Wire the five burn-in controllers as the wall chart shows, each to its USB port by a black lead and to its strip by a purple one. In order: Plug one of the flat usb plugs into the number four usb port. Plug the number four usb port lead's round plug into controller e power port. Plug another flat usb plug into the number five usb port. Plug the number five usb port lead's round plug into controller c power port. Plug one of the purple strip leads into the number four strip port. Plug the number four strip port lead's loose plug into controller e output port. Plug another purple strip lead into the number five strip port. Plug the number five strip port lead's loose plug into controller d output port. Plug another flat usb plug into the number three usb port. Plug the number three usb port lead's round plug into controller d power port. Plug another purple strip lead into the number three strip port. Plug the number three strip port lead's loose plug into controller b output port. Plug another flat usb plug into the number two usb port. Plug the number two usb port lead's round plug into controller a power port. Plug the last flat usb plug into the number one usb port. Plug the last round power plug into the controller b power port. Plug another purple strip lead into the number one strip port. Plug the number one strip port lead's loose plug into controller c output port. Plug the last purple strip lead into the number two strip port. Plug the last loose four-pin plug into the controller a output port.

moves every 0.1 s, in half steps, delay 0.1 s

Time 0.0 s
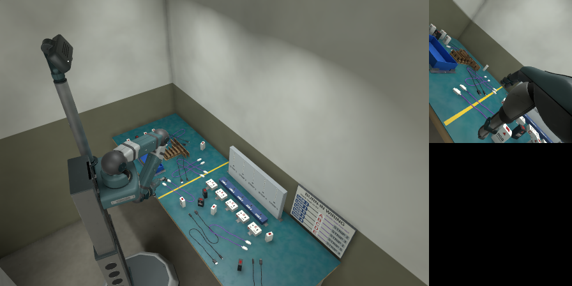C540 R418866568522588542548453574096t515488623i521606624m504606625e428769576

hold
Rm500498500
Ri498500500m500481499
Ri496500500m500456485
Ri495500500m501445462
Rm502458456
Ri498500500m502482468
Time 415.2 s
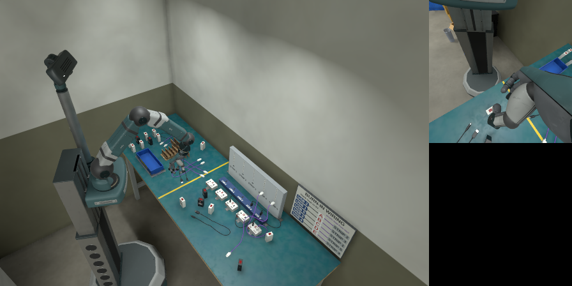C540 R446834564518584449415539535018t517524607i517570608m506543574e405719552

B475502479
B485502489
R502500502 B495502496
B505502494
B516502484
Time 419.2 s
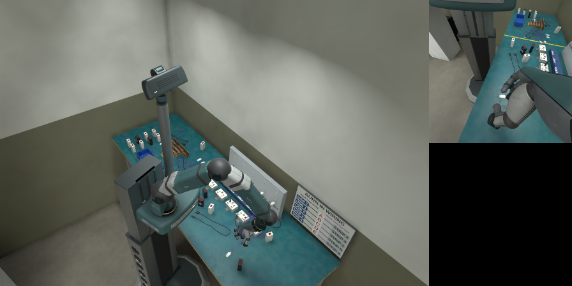C540 R536846461467581451449529581018t517524607i517570608m506543574e513734475

R495576554503484529500
R493574554503484531500
R492576551501484531500
R492576549501486529500
R491576543500486524500
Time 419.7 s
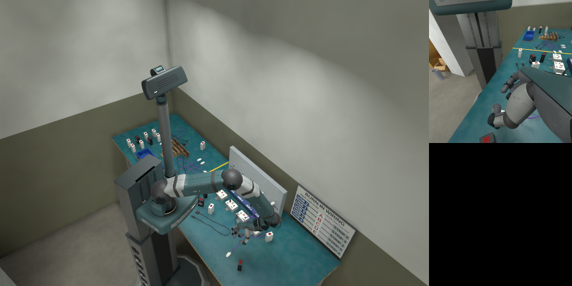C540 R534865475453571447433510573018t517524607i517570608m506543574e525761485

R492576533501490518500
R494578521500492512500
R496578512501496508500
R497578504
R498570500
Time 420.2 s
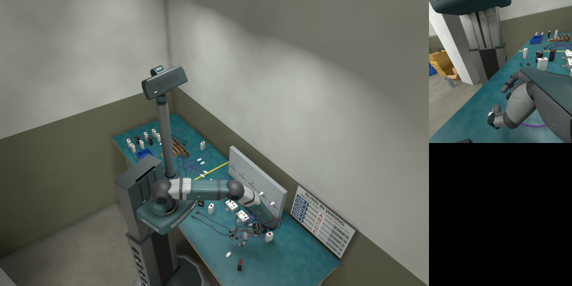C540 R533885482447564444427499568018t517524607i517570608m506543574e527787490

R498558500
R500540500
R500526502
R500512500
hold
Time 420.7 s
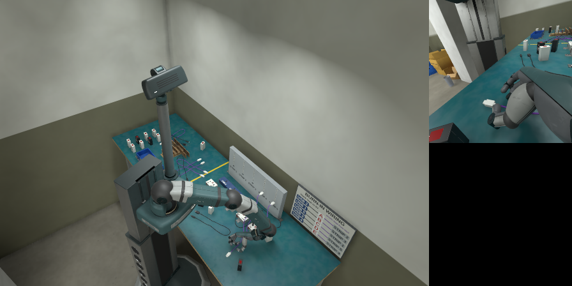C540 R532897482448564444427500568018t517524607i517570608m506543574e525798490

R500500500
hold
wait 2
R494502497
R487508494500502500500
R478514488500504500500
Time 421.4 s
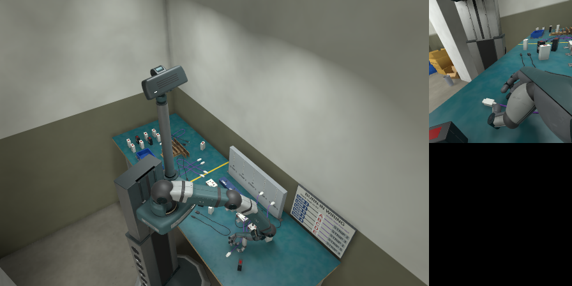C540 R532898481448564444427500568018t517524607i517570608m506543574e525798490

R472516485500504500500
R472518485500504500500
R474520488500504500500
R483522491
R493522495
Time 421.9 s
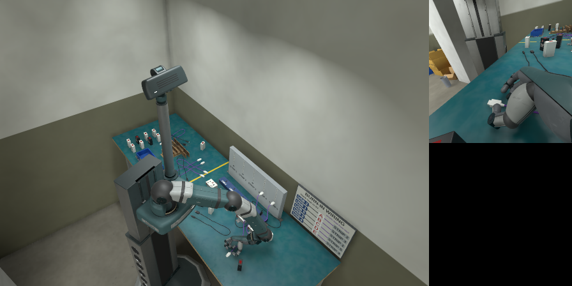C540 R525902478446564446429500571018t517524607i517570608m506543574e526798487

R498518498
R500512500
hold
R498504500
hold
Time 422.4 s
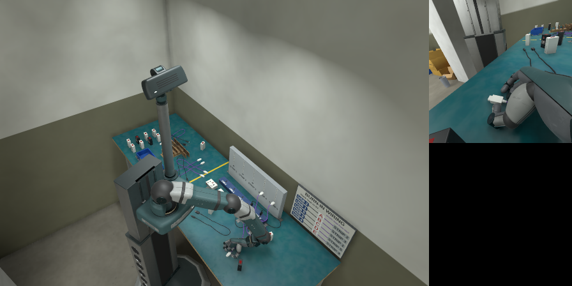C540 R525905478445564446429499571018t517524606i517570608m506543575e525801487

Rm500501500
Rt500504500i500495500
hold
R498504502t500504500
R498504502498500500500t500503500i501495500
Ri501495500
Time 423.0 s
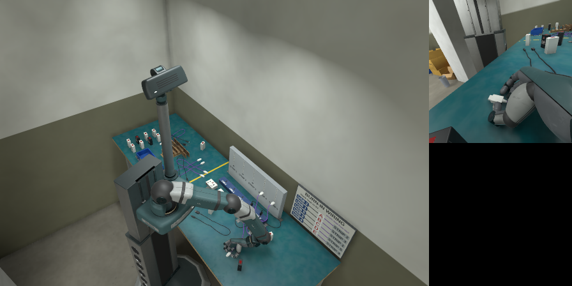C540 R525905477446565446430499571011t518528607i518565608m506544574e525801487

Rt500502500i501495500m500499500
Rt500503500i500495500
Rt500503500i500495500
Rt500501500i500495500
Rt500501499i501498499m500500499
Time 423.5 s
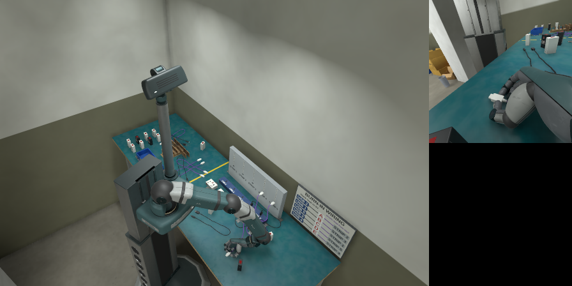C540 R525905477445565446430500571006t518531607i518559608m506543575e525801486

Rt500505498i501496498m500500497
Rt500507497i501494497
Rm500500497
Rt500506497i501493497m500500497
Rm500500497
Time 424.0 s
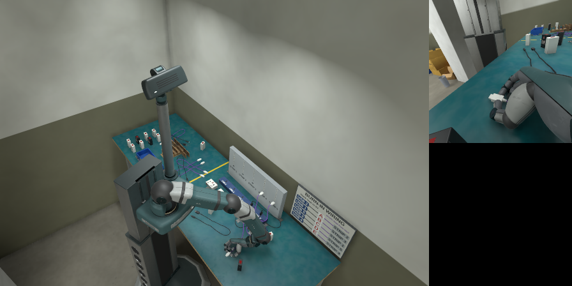C540 R525906477446564446430500571005t518532607i518558608m506544572e525801487

Rt500506497m500500497
hold
Rm501500497
hold
hold
Rt500506497m500500497
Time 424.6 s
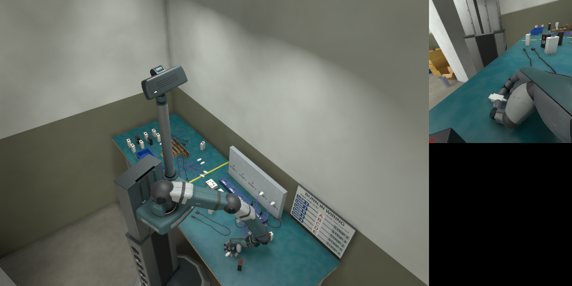C540 R524905477446564446430500571005t518532607i518559609m506545568e525801487

R500500502
R500496502
Rm500500497
Rt500504498i501494497
Rt500503499i501495498m500500499
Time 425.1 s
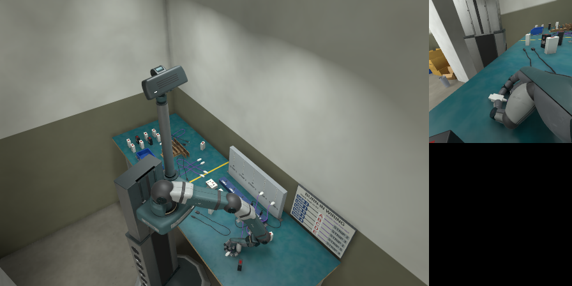C540 R524905478446564446430500571005t518532607i518559609m506545564e525800487

Rm500499501
R500498500t500504498i501494497m500499503
R500492500t501508496i502490495
R500484500t501513493i503486492m500500501
R500478500t501514492i503485491m500501498
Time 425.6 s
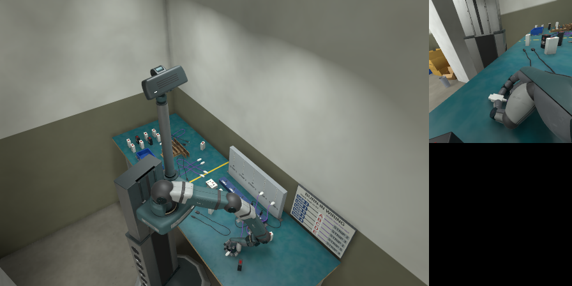C540 R524903478446564446430500571004t518532607i518559609m506544566e525798487

R498476500
R500478498m500501498
R500482498
hold
R500496500
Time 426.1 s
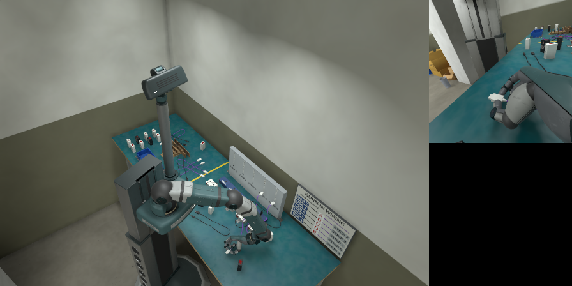C540 R524899478446564446430500571005t518532607i518559609m506545564e526793487

hold
hold
R500492500501500496500
R500480500499500492500
R500460502501500484500
R501444504502498476500
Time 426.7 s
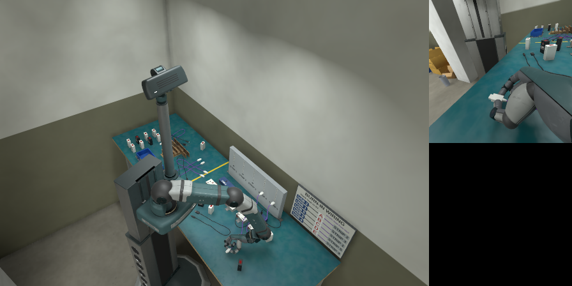C540 R525894478450567446430505571005t518532607i518559609m506545564e527784487

R501428504501498470500t501515492i503484490m500500499
R501422504500500465500t501518490i504482488
R503426505498500465500t502521487i505480485
R507436505498502465500t503523485i504478483
R511450508495506467500t503526483i505476481
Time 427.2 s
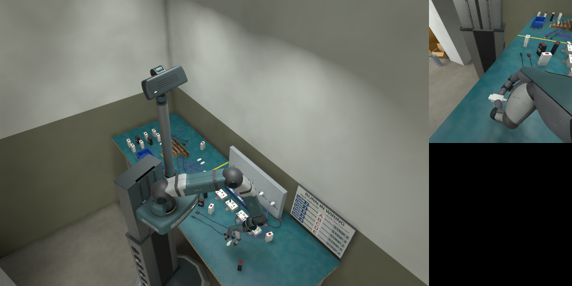C540 R526877480473579445434527570005t518532607i518559609m506545563e522751489

R514462511493510466500t504528480i507474478
R518470513493512466500t503528480
R520476513493514468500t502525483i505476481m500500499
R520478513495514469500t502521486i505479485m500501498
R520478513495514467500t501517489i504482488
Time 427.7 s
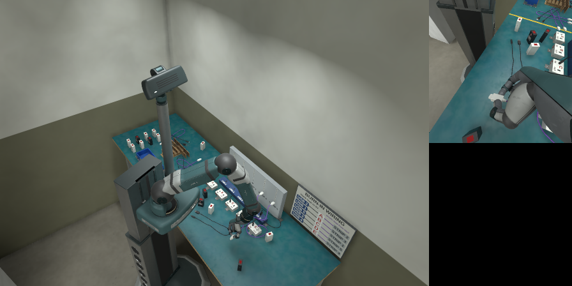C540 R532869483491580441453548574004t519533607i518559609m506545562e514735491

R518478513497516467500t501514492i503485491
R518478513499516467500
R518478513500516465500t500514492m500499501
R520478515502516466500
R520478515503516468500
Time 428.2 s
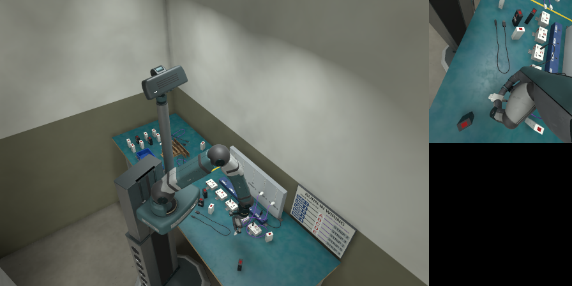C540 R537863487507580440481560578005t518533607i518559609m506545562e506724493

R522478514503516468500
R531480511505518468500
R537480506507518469500
R547478500507520471500
R556478495507522471500
